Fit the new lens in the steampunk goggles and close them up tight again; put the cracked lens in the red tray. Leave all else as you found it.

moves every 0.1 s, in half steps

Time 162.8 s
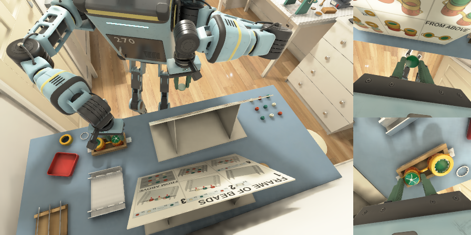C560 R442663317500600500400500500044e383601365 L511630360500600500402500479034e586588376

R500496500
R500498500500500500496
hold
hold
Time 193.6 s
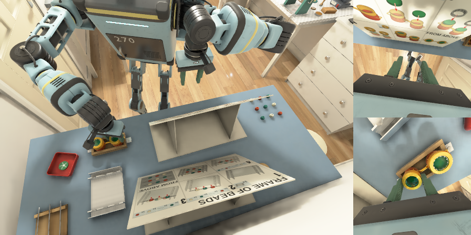C560 R442664316500600500403500523047e383604365 L518618356500600500402500481048e588585380

R500500500502606499500
R500500500502608499500
R500500500500608500500e499494498
R500500500500608500500
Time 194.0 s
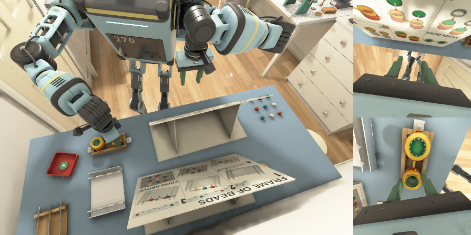C560 R442664316500600500450500587047e383604365 L518618356500600500402500481048e588585380

R498500501502608499500
R498500501502608499500
R500500500503610501500
R500500500503610501500
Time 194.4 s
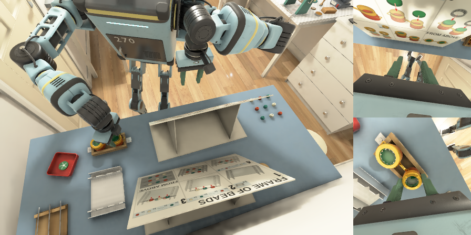C560 R442664316500600500531500595047e383604365 L519618356500600500402500481048e588585380

R500500500500608500500
R500500500500608500500
R500500500502608499500
R500500500502608499500
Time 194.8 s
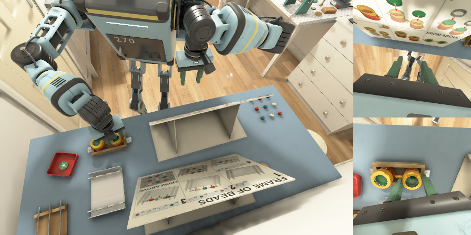C560 R442664316500600500591500542047e383605365 L518618356500600500402500481048e588585380

R500500500502608499500
R500500500500608500500
R500500500500610500500
R500500500502610499500
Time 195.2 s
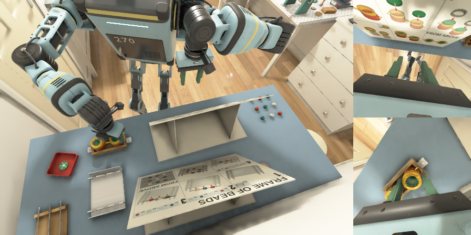C560 R442664316500600499592500461047e383606365 L518618356500600500402500481048e588585380

R501500502502608499500
R501500502502604499500
R500500500502590499500
R500500500500572500509
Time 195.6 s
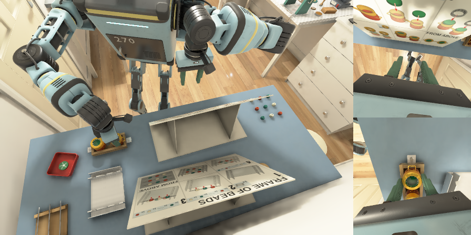C560 R442664316500600500539500408047e383607365 L518618356500600500402500481048e588585380

R500500500500542500500
hold
hold
hold
hold
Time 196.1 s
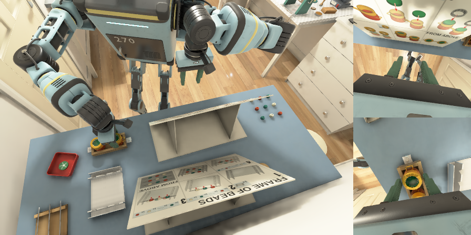C560 R442664316500600500521500402056e383607365 L518618356500600500402500481048e588585380

R500500500500478500500
R500500500500450500500
R500500500500424500500
R500500500498404501500
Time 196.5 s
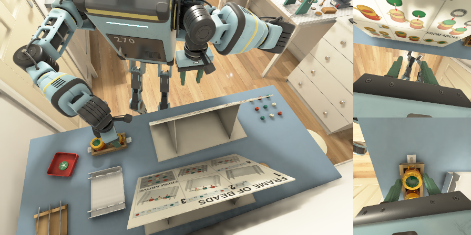C560 R442664316500600500553500415056e383607365 L518618356500600500402500481048e588585380

R500500500498396501500
R500500500498394501500
R500500500500392500500
R500500500500392500500
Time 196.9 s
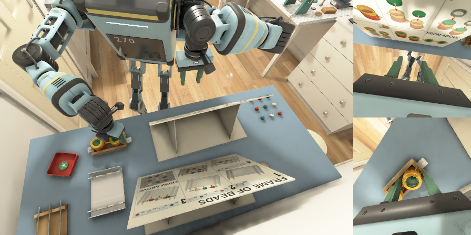C560 R442664316500600500598500480056e383606365 L518618356500600500402500481048e588585380

R500500500500394500500
R500500500499394498500
R500500500497394499500
R500500500498394501500
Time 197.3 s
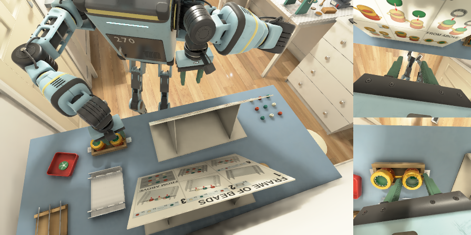C560 R442664316500600500582500558056e383605365 L518618356500600500402500481048e588585380

R500500500498392501500
R500500500500392500500
R500500500500394500500
R500500500500394500500
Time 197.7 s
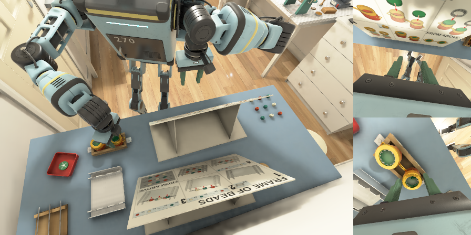C560 R442664316500600500513500599056e383605365 L518618356500600500402500481048e588585380

R500500500500394500500
R500500500497394499500
R500500500497394499500
R500500500500394500500
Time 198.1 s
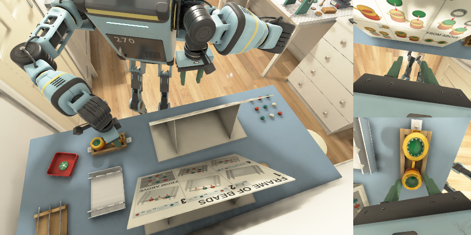C560 R442664316500600499437501578056e383605365 L518618356500600500402500481048e588585380

R500500500500392500500
R500500500498396501500
R500498500498416501500
R500498500500440500500
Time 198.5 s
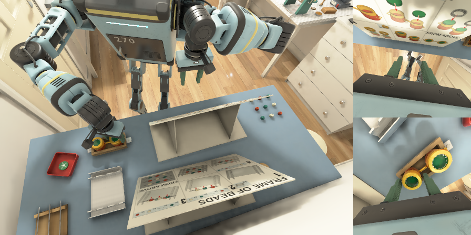C560 R442664316500600500401500514056e383604365 L518618356500600500402500481048e588585380

R500500500500468500500
hold
hold
R500500500500500500489
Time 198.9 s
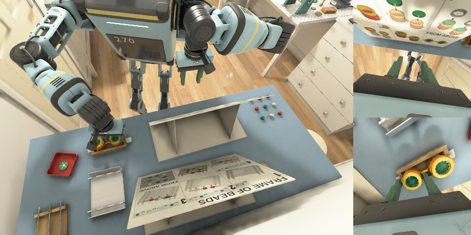C560 R442664316500600500400500500056e383604365 L518618356500600500402500481048e588585380

hold
hold
hold
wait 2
R500500500500510500500
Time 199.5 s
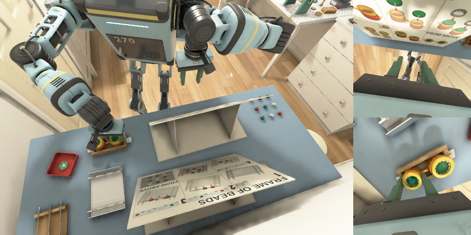C560 R442664316500600500400500500047e383604365 L518618356500600500402500481048e588585380

R500500500500526500500
R500500500502558499500e500494500
R500500500502590499500
R500500500500604500500
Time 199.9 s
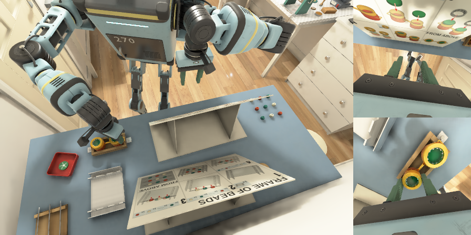C560 R442664316500600500413500550048e383603365 L518618356500600500402500481048e588585380

R500502500502606499500
R500500500502608499500
R498500501503608501500
R498500501500606500500
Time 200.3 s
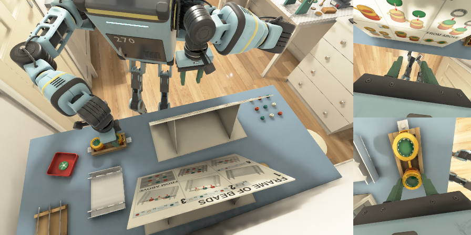C560 R442664316500600500478500597047e383604365 L519618356500600500402500481048e588585380

R500500500500606500500
R500500500502606499500
R500500500502608499500
R500500500500606500500
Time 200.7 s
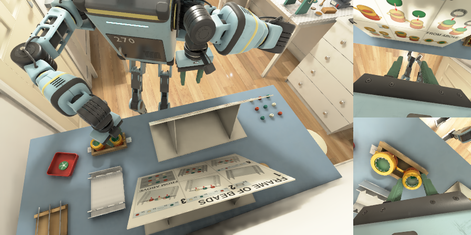C560 R442664316500600500556500583047e383605365 L518618356500600500402500481048e588585380

R500500500501606502500
R500500500502606499500
R500500500502608499490
R498500501502608499500
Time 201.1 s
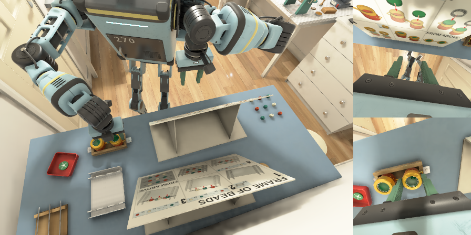C560 R442664316500600500599500516047e383606365 L518618356500600500402500481048e588585380

R500502500502602499500e500496500
R500502500502584499500
R500502500502562499500
R500502500502544499500
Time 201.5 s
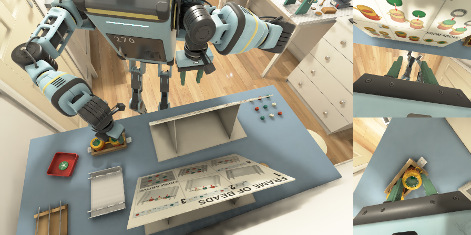C560 R442664316500600500592500460047e383605365 L518618356500600500402500481048e588585380

R500500500502532499500
R498500501500528500500
R498500501500528500500
R500500500502528499500
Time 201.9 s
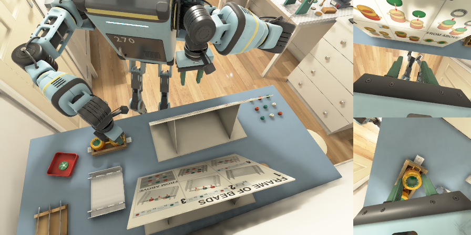C560 R442664316500600500581500441047e383605365 L519618356500600500402500481048e588585380

R500500500502528499500
R500500500500522500500
R498500501500514500500
R500500500500500500500
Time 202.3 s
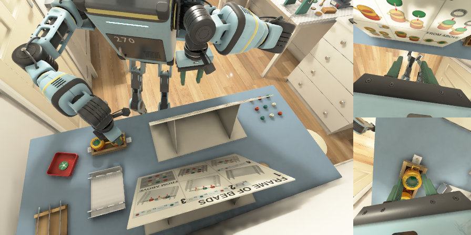C560 R442664316500600500574500432047e383606365 L519618356500600500402500481048e588585380

hold
hold
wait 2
R500500500500500500515
hold
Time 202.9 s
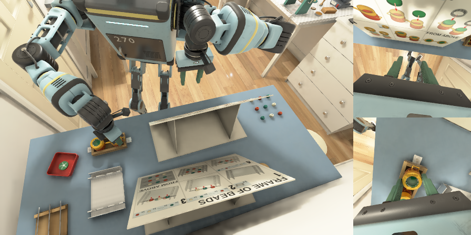C560 R442664316500600500574500433056e383606365 L518618356500600500402500481048e588585380

hold
hold
hold
R500490500
R500478500
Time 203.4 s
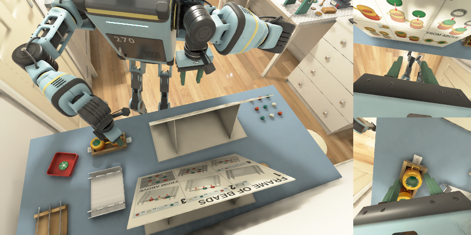C560 R442663316500600500574500433062e383605365 L518618356500600500402500481048e588585380

R498456504
R497434509
R491422526
R483426547
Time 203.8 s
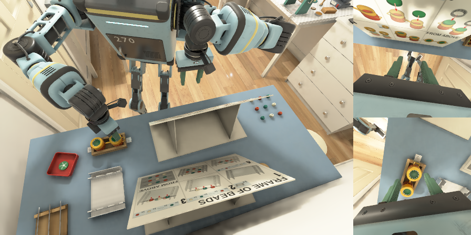C560 R441650319500600500574500433062e380599365 L519618356500600500402500481048e588585380

R479438552
R482452545
R489468534
R493480522
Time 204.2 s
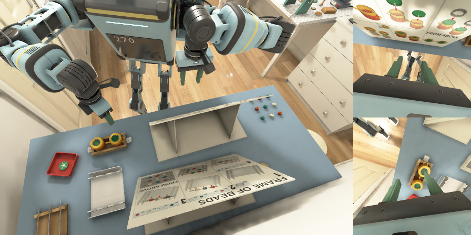C560 R438639329500600500574500433062e372593368 L518618356500600500402500481048e588585380

R498490511
hold
R500500500
hold
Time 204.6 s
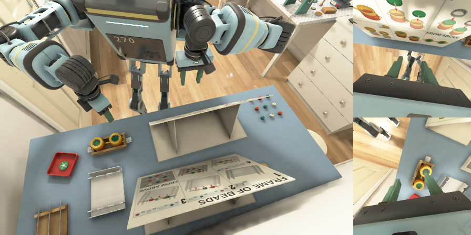C560 R437638330500600500574500433062e371593368 L518618356500600500402500481048e588585380

hold
hold
hold
hold
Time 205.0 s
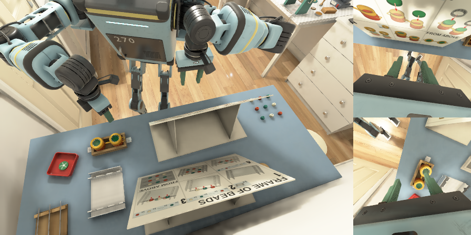C560 R437638330500600500574500433062e371593368 L518618356500600500402500481048e588585380

hold
hold
hold
hold
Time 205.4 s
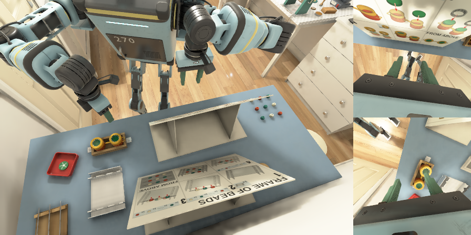C560 R437638330500600500574500433062e371593368 L518618356500600500402500481048e588585380

done
